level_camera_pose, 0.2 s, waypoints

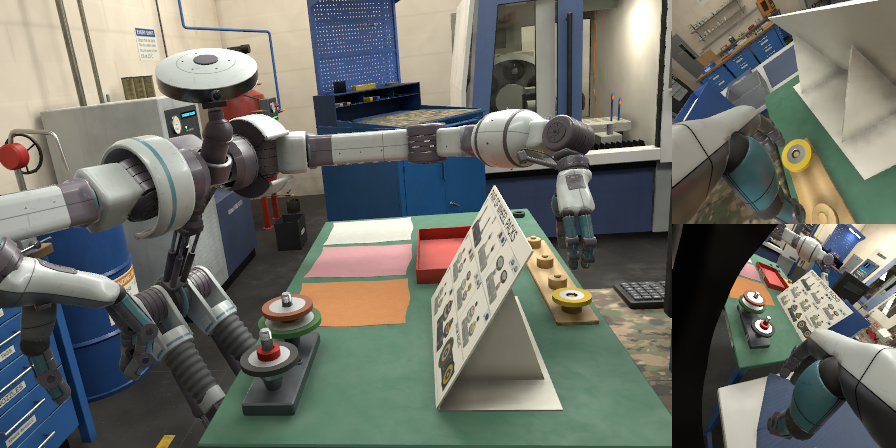R -328 320 581, -1 100 -1, 80 1 60, 58, tips 21 18 154, 30 97 155, 6 97 155. L 451 427 1093, -1 100 1, 14 -1 99, 92, tips 21 -2 153, 30 -114 155, 6 -115 154. Base. Camera 546, -3 28 96, 99 11 0
R418580395499600499580501560058t500500500i500500500m500500500 L613607523499600501514499599092t500500500i500500500m500500500 B500500500

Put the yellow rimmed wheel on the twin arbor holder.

R418580395500600500580500560058 L611607515500600501513499599092t500501500
